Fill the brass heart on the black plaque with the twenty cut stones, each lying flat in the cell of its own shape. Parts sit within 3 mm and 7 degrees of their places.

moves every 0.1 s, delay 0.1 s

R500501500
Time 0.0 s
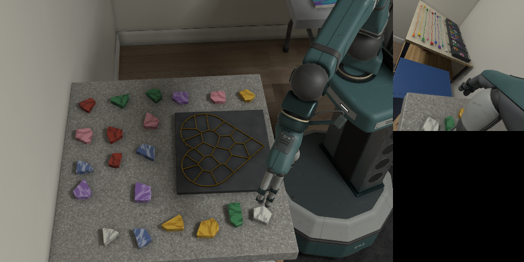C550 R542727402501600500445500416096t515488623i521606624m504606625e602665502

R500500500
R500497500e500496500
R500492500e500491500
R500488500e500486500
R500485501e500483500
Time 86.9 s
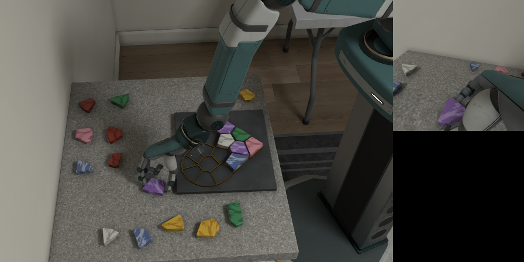C550 R471761424486587453404500528031t515515624i515577625m506544574e535634451

R500502500t501500500i500499500
R500502500501499500500t501504500i501497500m500500499
R499501499505495499500t501508499i501493499m500500497
R499501498510490498500t500511499i501490499
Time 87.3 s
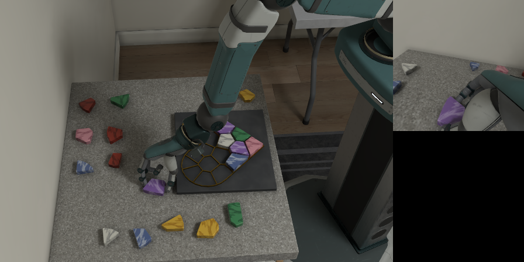C550 R471761424487588454404499527029t515515625i516575625m506544574e535634451

R498500497515485497500m500500497
R498500497518481498500t500511498i501489498m500500497
R498500497519479499500m500500497
R499500496518478500500m500500497
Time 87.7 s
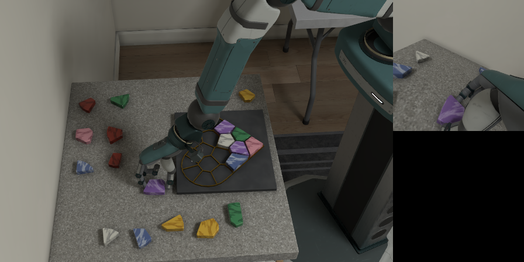C550 R471761423498596473400499504027t515517624i516574625m506544570e536632451

R499500496517477502500m500500497
R500501496516477503500
R500502497516477504500m500500497
R501502497516477506500
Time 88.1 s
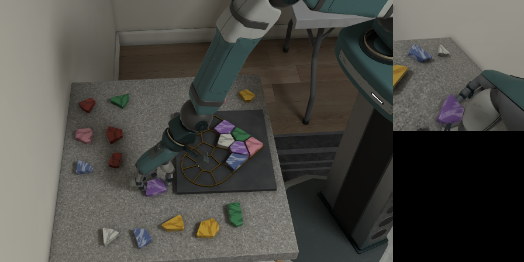C550 R471761423500600498404499471027t515517624i516574625m506544567e536631449

R502502497515477507500m500500497
R502501497514478508500
R502502497512481508500
R502501498509485507500m500501499
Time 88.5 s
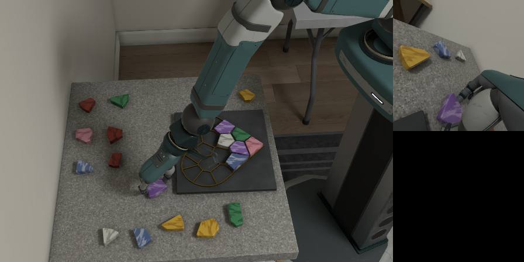C550 R471761423487598517419499442027t515517624i516574625m506544564e537631448

R501493499505491504500
R503484500502497501500
R515474503500501497500
R529470507500502493500
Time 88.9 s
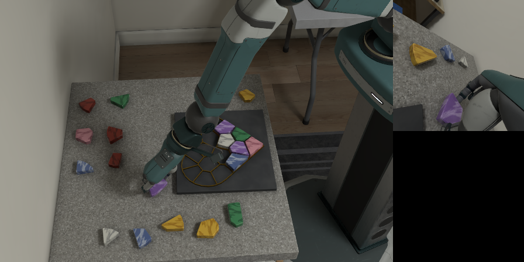C550 R472756423481596522425500433027t515517624i516574625m506545563e539629447

R544479510500503490500
R554492513501504489500
R558500514501504488500
R558502513501504488500
